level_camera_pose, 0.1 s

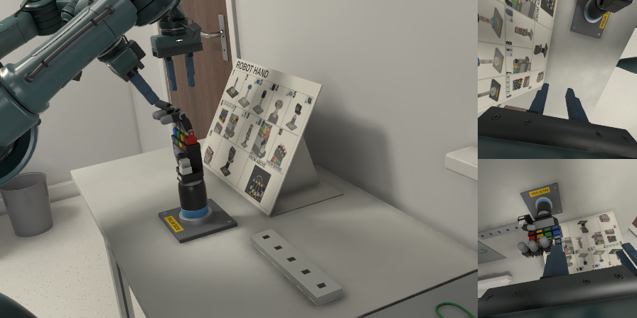R -207 284 1145, 46 86 22, -42 -1 91, 0. L -169 313 1368, 0 100 0, -91 0 -42, 34. Base. Camera 567, -4 36 93, 99 10 0
R448571536546586522458499591000 L458578592500600500409500458034 B500500500

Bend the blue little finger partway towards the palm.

R445576535545587521458499591000
